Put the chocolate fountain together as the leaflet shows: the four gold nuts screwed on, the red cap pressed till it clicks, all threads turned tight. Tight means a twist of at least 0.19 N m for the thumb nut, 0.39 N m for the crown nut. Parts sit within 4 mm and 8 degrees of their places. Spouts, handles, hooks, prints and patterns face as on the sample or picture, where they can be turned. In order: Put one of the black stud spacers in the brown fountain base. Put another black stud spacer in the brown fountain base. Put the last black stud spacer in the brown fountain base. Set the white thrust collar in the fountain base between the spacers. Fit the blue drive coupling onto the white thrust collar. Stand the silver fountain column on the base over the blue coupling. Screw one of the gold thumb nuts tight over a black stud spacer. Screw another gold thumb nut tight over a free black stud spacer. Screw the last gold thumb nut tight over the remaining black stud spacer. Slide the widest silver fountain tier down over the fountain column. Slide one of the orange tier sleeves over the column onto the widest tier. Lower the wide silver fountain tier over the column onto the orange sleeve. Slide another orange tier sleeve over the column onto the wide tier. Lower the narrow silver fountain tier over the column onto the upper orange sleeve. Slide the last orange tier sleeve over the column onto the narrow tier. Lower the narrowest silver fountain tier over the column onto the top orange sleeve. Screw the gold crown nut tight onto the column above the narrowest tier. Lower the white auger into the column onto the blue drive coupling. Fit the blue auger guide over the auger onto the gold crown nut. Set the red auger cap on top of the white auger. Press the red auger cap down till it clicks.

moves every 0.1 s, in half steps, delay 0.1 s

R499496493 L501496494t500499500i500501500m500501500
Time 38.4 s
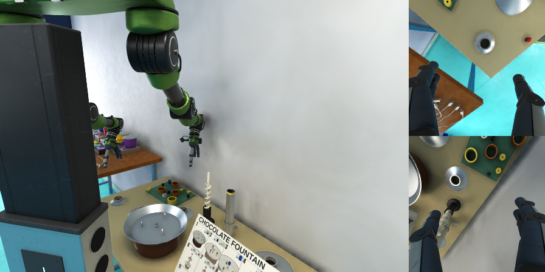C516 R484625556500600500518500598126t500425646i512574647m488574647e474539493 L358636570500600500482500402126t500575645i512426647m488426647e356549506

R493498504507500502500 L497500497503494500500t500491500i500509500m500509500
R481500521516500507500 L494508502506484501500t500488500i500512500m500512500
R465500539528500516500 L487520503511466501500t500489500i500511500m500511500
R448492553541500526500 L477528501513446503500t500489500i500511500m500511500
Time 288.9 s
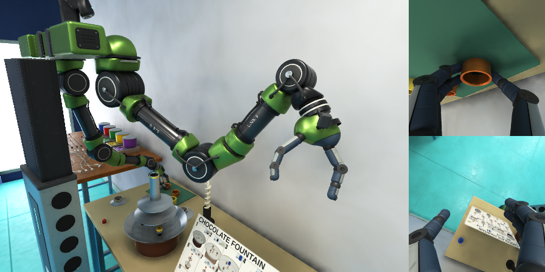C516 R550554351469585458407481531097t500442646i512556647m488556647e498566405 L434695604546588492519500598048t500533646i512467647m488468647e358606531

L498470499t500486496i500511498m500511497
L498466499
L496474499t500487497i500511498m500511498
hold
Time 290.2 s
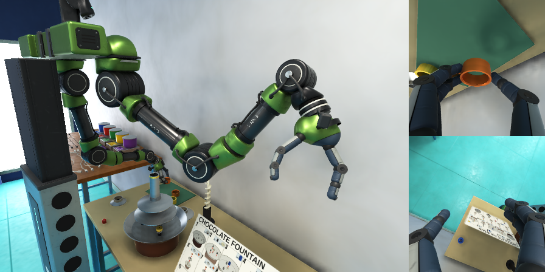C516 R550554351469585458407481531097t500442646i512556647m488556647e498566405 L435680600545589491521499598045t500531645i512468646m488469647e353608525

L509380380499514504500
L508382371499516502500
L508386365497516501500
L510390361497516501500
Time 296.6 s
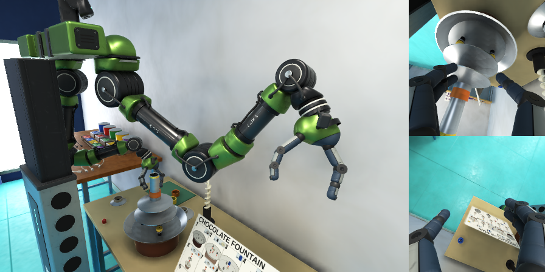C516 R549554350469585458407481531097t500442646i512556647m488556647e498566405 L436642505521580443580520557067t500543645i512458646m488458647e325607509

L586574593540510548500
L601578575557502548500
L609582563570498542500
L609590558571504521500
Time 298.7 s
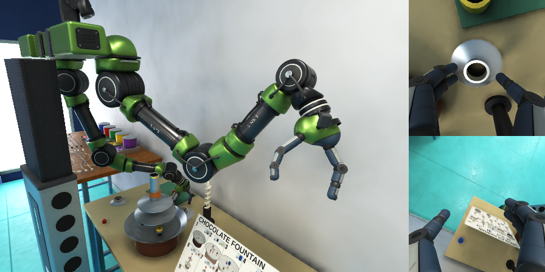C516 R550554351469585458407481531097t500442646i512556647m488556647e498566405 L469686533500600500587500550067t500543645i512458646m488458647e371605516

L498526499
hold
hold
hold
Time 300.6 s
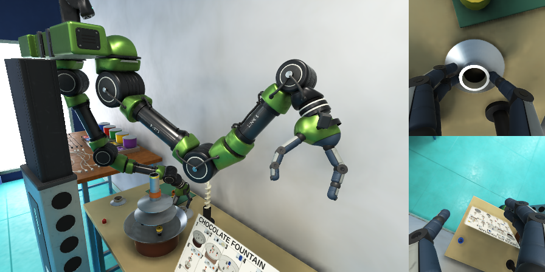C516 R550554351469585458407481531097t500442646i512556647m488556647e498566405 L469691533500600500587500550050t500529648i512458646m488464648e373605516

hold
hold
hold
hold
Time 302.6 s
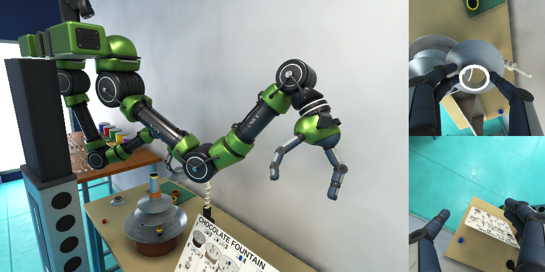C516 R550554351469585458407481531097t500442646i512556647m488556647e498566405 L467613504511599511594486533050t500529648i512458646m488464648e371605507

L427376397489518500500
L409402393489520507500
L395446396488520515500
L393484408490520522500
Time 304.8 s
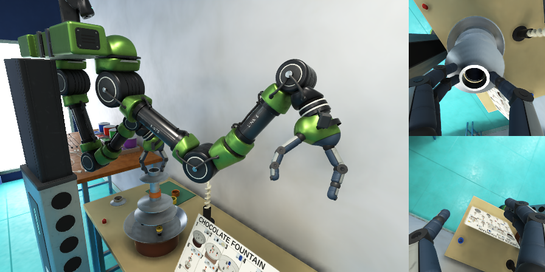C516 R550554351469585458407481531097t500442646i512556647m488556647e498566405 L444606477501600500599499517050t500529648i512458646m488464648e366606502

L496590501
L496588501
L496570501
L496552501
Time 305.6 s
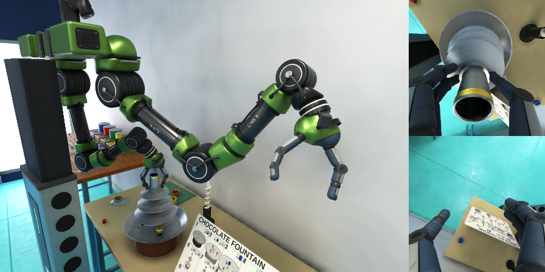C516 R550554351469585458407481531097t500442646i512556647m488556647e498566405 L444625477501600500599499517050t500529648i512458646m488464648e356608507

hold
Lt500495499m500508499
Lt500501500m500501500
L497502501t500502500i500498500m500498500
Lt500503500i500497500m500497500
Lt500504500i500495500m500496500
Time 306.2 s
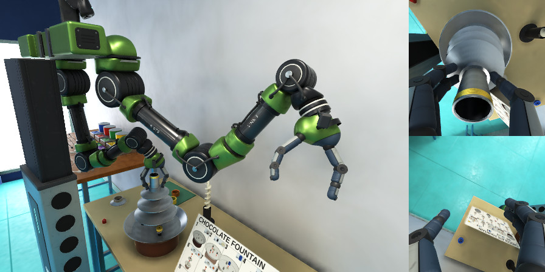C516 R550554351469585458407481531097t500442646i512556647m488556647e498566405 L444625477501600500599499517053t500531648i512458646m488463648e356608507

L496500499t500510499i500492500m500493500
Lt500513498i500492500m500494499
Lt500509498i500497500m500498499
Lt500504498i500502500m500502499
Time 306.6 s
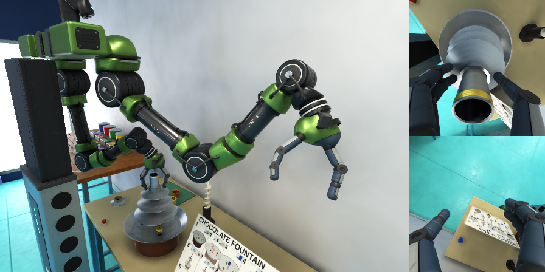C516 R550554351469585458407481531097t500442646i512556647m488556647e498566405 L444625477501600500599499517070t500541647i512450647m488457647e356608507

Lt500500499i500505500
Li500506500
Lt500499500i500507500
hold
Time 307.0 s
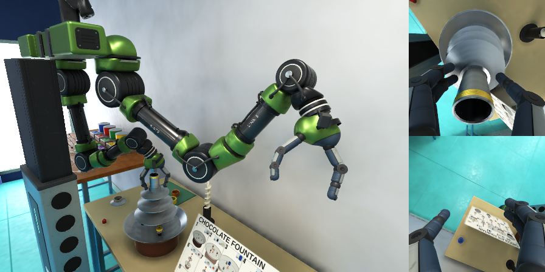C516 R550554351469585458407481531097t500442646i512556647m488556647e498566405 L444625477501600500599499517068t500543646i512455647m488459647e356608507

hold
Li500502500
hold
L497496501
hold
L497486501
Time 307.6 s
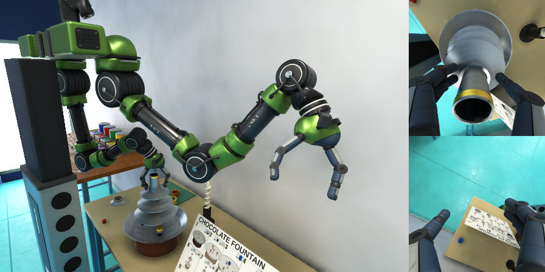C516 R550554351469585458407481531097t500442646i512556647m488556647e498566405 L444625477501600500599499517066t500542646i512459647m488459647e356608507

L496470499
L493456514501498498500
L489450543501494496500
L485468582501488496500
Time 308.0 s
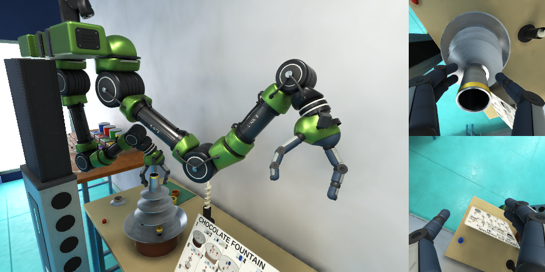C516 R550554351469585458407481531097t500442646i512556647m488556647e498566405 L444621478501600500598499518066t500542646i512459647m488459647e357608506

L484502615503482499500
L490536639503478499500
L499560649504474501500
L508572649506472502500
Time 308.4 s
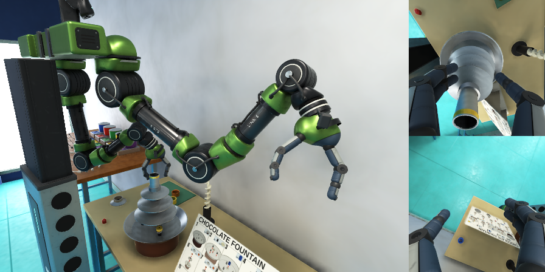C516 R550554351469585458407481531097t500442646i512556647m488556647e498566405 L442620492502600500597498525066t500542646i512459647m488459647e353609510

L512578649506472502500
L515582648506472502500
L517584648504470501500
L517584647504470501500
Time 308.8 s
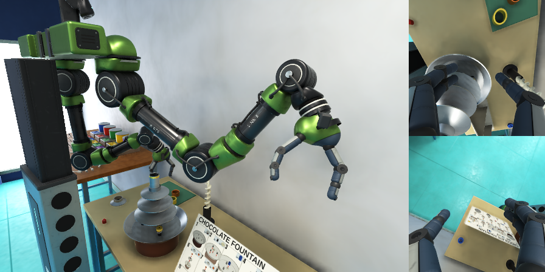C516 R550554351469585458407481531097t500442646i512556647m488556647e498566405 L445633519500600503591499541066t500542646i512459647m488459647e348609512

L517586647504472501500
L517586647504472499500
L517588647503472499500
L517590647503472499500
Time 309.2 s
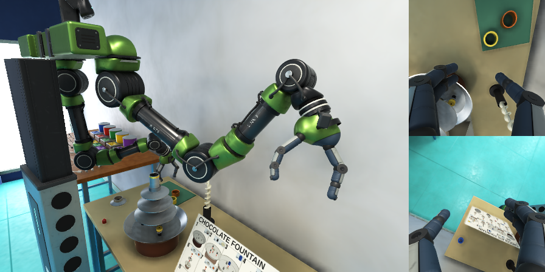C516 R550554351469585458407481531097t500442646i512556647m488556647e498566405 L448647541499600503584499554066t500542646i512459647m488459647e350609514

L516592644501474498500
L517594642501474498500
L515598640499474497500
L513602628499476497500
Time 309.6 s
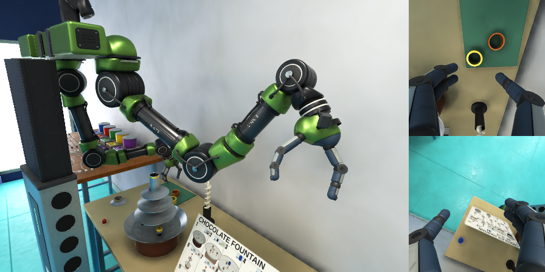C516 R550554351469585458407481531097t500442646i512556647m488556647e498566405 L451661564498600503575499566066t500542646i512459647m488459647e357608518

L509606610497476497500
L505598580497482497500
L501582549497486497500
L500558523
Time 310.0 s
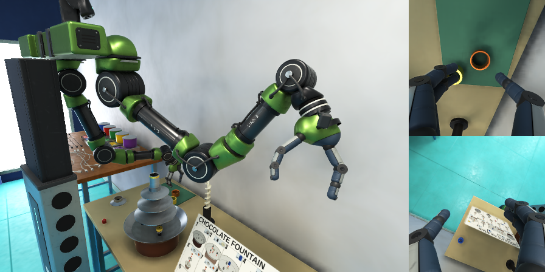C516 R550554351469585458407481531097t500442646i512556647m488556647e498566405 L452677580499600500567500574066t500542646i512459647m488459647e366606525

L499534508
hold
hold
hold
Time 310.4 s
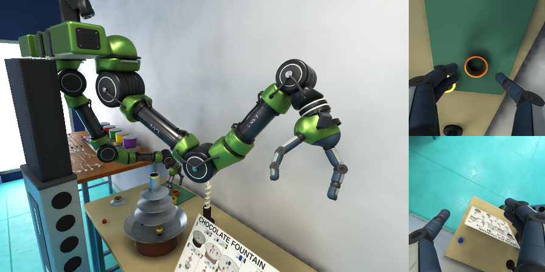C516 R550554351469585458407481531097t500442646i512556647m488556647e498566405 L453683582500600500565500576066t500542646i512459647m488459647e369605527

hold
L498512499t500496500i500504500m500504500
L499524497t500497500i500502500m500502500
L499542497t500493499i500506500m500506500
L499552497t500499500i500501500m500501500
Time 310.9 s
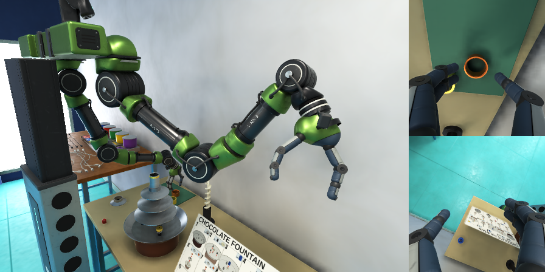C516 R550554351469585458407481531097t500442646i512556647m488556647e498566405 L453685582500600500565500576061t500540646i512461647m488461647e369604527

L498550499t500494499i500505499m500505499
L498540499t500501500i500501500m500501500
L498524499i500500501m500499500
Li500499500m500499500
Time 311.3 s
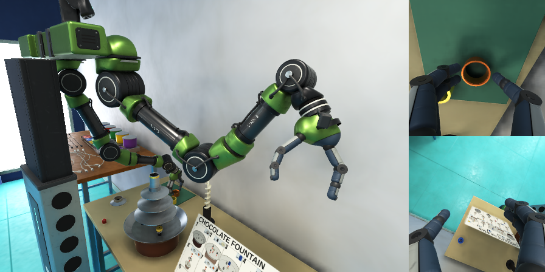C516 R550554351469585458407481531097t500442646i512556647m488556647e498566405 L453692582500600500565500576053t500536645i512465646m488465646e372603529

L498504499i500499500m500499500
hold
hold
hold
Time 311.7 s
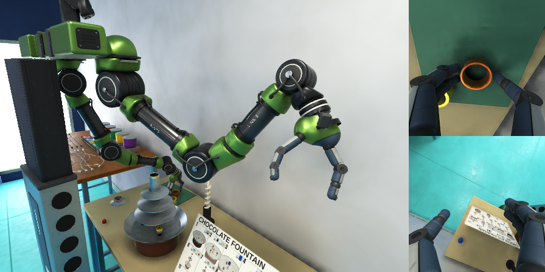C516 R550554351469585458407481531097t500442646i512556647m488556647e498566405 L453694582500600500565500576057t500538645i512464647m488464646e373603529

L497500501t500496500i500504500m500504500
Lt500495500i500505500m500505500
hold
L498500499t500495500i500505500m500505500
Lt500495500i500505500m500505500
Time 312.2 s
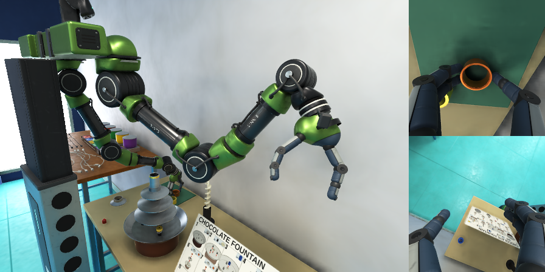C516 R550554351469585458407481531097t500442646i512556647m488556647e498566405 L453694582500600500565500576049t500534645i512467647m488467647e373603529

L498498499t500500501i500501500m500501500
L498488499t500496499i500503499m500503499
L498478499t500490498i500507499m500507499
L498470499t500486496i500510498m500510498
L496468499
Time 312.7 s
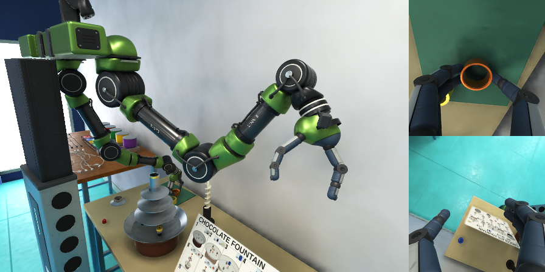C516 R550554351469585458407481531097t500442646i512556647m488556647e498566405 L453693582500600500565500576045t500531645i512469647m488469646e372603529

L496476499t500487497i500511498m500511498
hold
L497492501
hold
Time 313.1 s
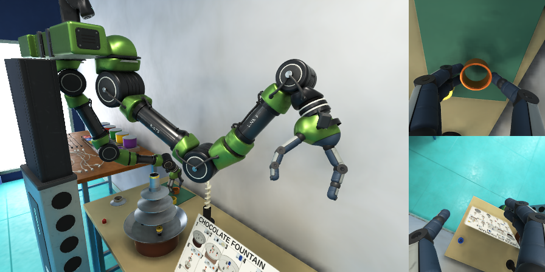C516 R550554351469585458407481531097t500442646i512556647m488556647e498566405 L453689582500600500565500576044t500531645i512469647m488469646e371604528

hold
hold
L497484497
L497464490502502501500
L498436476502506501500
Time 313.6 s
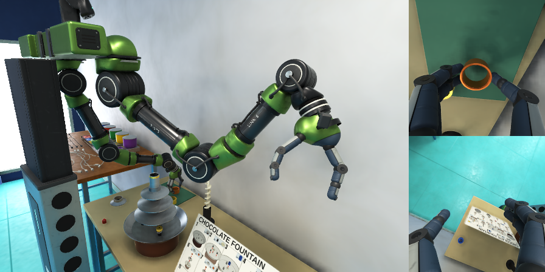C516 R550554351469585458407481531097t500442646i512556647m488556647e498566405 L453688582500600500565500576044t500531645i512469647m488469647e370604528

L497412456502508501500
L494392430501512503500
L491380407501514503500
L489376390499516502500
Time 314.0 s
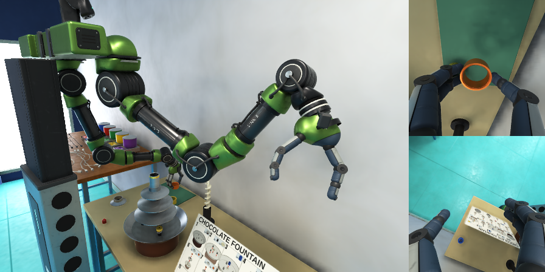C516 R550554351469585458407481531097t500442646i512556647m488556647e498566405 L453675575499600502568499573044t500531645i512469647m488469647e365606524

L488376381499516502500
L487380376497516501500
L489382373497516501500
L487386370497516501500
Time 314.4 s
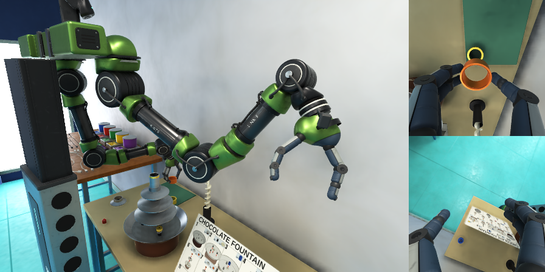C516 R550554350469585458407481531097t500442646i512556647m488556647e498566405 L451656557499600502574500567044t500531645i512469647m488469647e357608518

L487386370497516501500
L486388367497516501500
L486388367496518501500
L484388367496518501500
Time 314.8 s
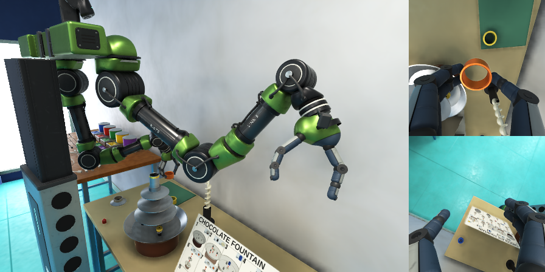C516 R550554351469585458407481531097t500442646i512556647m488556647e498566405 L450639536499600502580500560044t500531645i512469647m488469647e354609514

L484388367496518501500
L484388367496518499500
L484388367496516499500
L485390365496518499500
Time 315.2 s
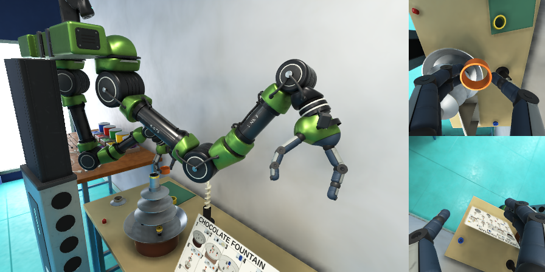C516 R550554351469585458407481531097t500442646i512556647m488556647e498566405 L448621516499600500585501552044t500531645i512469647m488469647e357608512

L485392365496518499500
L484394362496518499500
L483402360498520499500
L483428364499520502500
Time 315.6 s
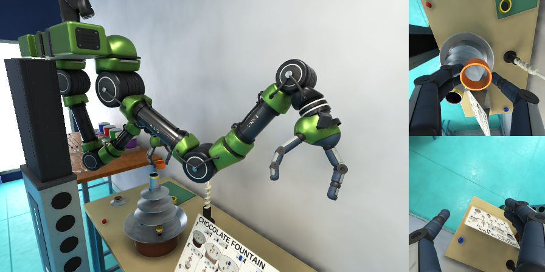C516 R550554351469585458407481531097t500442646i512556647m488556647e498566405 L446605495500600499590500544044t500531645i512469647m488469647e366606507

L484462375501520503500
L488500410501516503500
L491526448501510503500
L495528479
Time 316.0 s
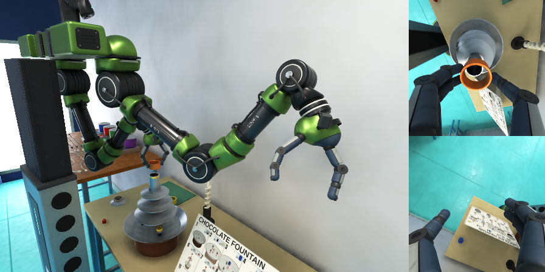C516 R550554350469585458407481531097t500442646i512556647m488556647e498566405 L444599477499600500594501534044t500531645i512469647m488469647e372604499

hold
hold
hold
hold
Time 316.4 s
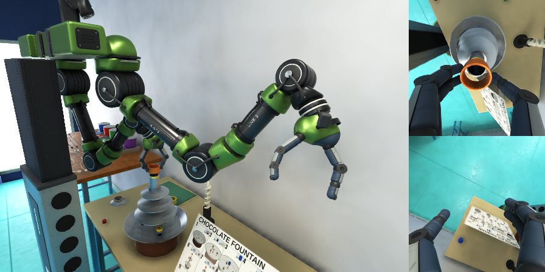C516 R550554351469585458407481531097t500442646i512556647m488556647e498566405 L444602476499600500594501533044t500531645i512469647m488469647e371604499

L496500501
L496502501
L496508501
L497516501
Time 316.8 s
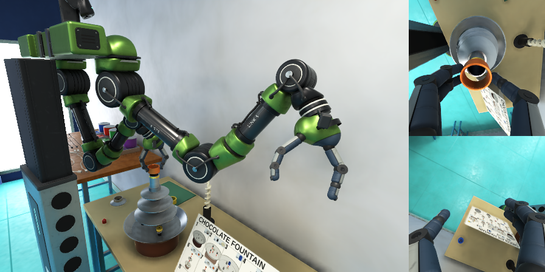C516 R550554350469585458407481531097t500442646i512556647m488556647e498566405 L444603475499600500594501533044t500531645i512469647m488469647e370604499

L498524499
L498530499
L496536499
L496544499
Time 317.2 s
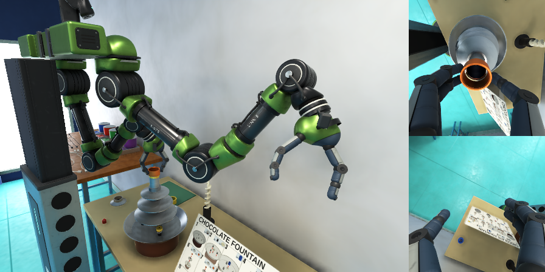C516 R550554351469585458407481531097t500442646i512556647m488556647e498566405 L444606475498600500594502533044t500531645i512469647m488469647e369605500

L496558501
L496568501
L497564501
L497550501
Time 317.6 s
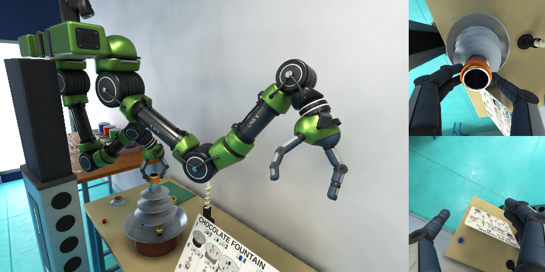C516 R550554351469585458407481531097t500442646i512556647m488556647e498566405 L444615475498600500594502533044t500531645i512469647m488469647e364606502

L497530501
hold
hold
hold
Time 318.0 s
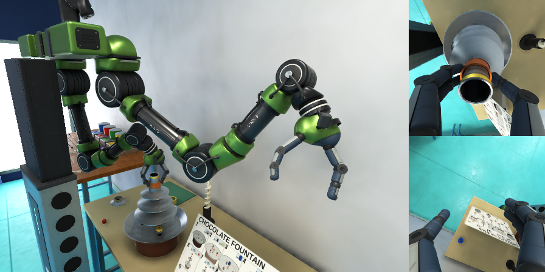C516 R550554351469585458407481531097t500442646i512556647m488556647e498566405 L444620476498600500594501533044t500531645i512469647m488469647e361607504

L496502499t500491498i500509498m500509498
Lt500497500i500503500m500503500
Lt500501500i500499500m500499500
Lt500502500i500498500m500498500
L498500499t500503500i500496500m500496500
L498496499t500504500i500496500m500496500
L497480501t500510500i500490500m500491500
L494462504i500492500m500492500
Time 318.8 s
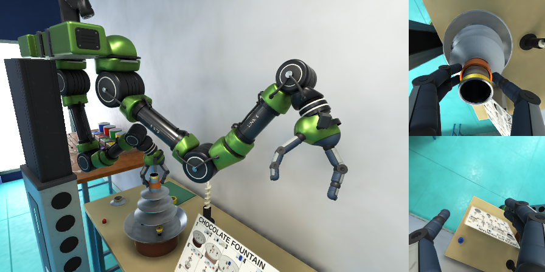C516 R550554351469585458407481531097t500442646i512556647m488556647e498566405 L444621475498600500594501533051t500534645i512466647m488466647e361607504

L483448524501494498500
L467444550501486496500
L442470583501482496500
L421502606503480499500
